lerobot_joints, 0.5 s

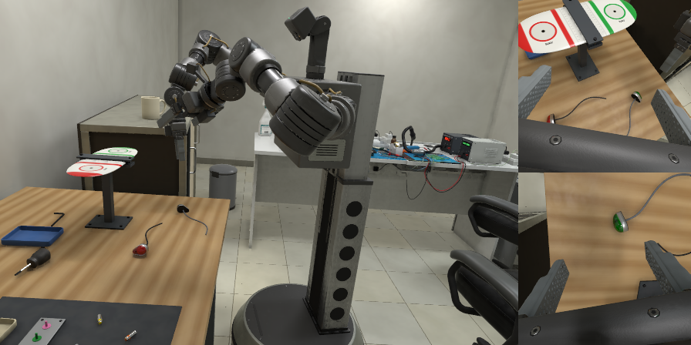R joints 119 9 -126 101 -42 29 -3, 499 -54 186, -11 19 -98, -13 97 20, 84. L joints 95 63 -60 136 -66 -2 -60, 495 222 358, 58 -56 -59, -73 -69 -5, 110. Torso joints 666. Base. Camera 466 1199 525, -19 -94 -30, -98 18 7
{"right_j1.pos": 119.5, "right_j2.pos": 9.4, "right_j3.pos": -126.4, "right_j4.pos": 100.7, "right_j5.pos": -42.1, "right_j6.pos": 29.3, "right_j7.pos": -3.4, "right_grip.pos": 76, "left_j1.pos": 94.7, "left_j2.pos": 63.1, "left_j3.pos": -60.4, "left_j4.pos": 135.8, "left_j5.pos": -65.8, "left_j6.pos": -2.3, "left_j7.pos": -59.9, "left_grip.pos": 100, "t1.pos": 665.5, "forward.pos": 0.0, "left.pos": 0.0, "turn_left.pos": 0.0}

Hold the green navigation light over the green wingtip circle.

{"right_j1.pos": 112.6, "right_j2.pos": 9.4, "right_j3.pos": -127.2, "right_j4.pos": 99.5, "right_j5.pos": -34.1, "right_j6.pos": 23.4, "right_j7.pos": -41.3, "right_grip.pos": 76, "left_j1.pos": 94.8, "left_j2.pos": 63.1, "left_j3.pos": -60.3, "left_j4.pos": 135.8, "left_j5.pos": -65.8, "left_j6.pos": -2.2, "left_j7.pos": -59.8, "left_grip.pos": 100, "t1.pos": 665.3, "forward.pos": 0.0, "left.pos": 0.0, "turn_left.pos": 0.0}
